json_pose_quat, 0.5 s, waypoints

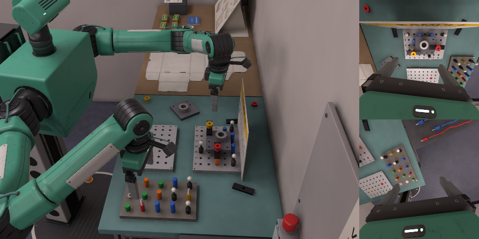R 522 -369 1142, 0 0 -100, 0 -100 0, 110. L 651 67 1098, 0 0 -100, 0 -100 0, 110. Camera 790 -939 1886, -20 72 -66, 97 24 -3
{"right": {"position": [0.522, -0.369, 1.142], "rotation": [0.001, -1.000, 0.000, 0.001], "gripper": 0.110}, "left": {"position": [0.651, 0.067, 1.098], "rotation": [0.001, -1.000, 0.000, 0.001], "gripper": 0.110}}

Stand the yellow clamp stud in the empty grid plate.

{"right": {"position": [0.591, -0.262, 1.012], "rotation": [0.001, -1.000, 0.001, -0.001], "gripper": 0.028}, "left": {"position": [0.651, 0.068, 1.098]}}
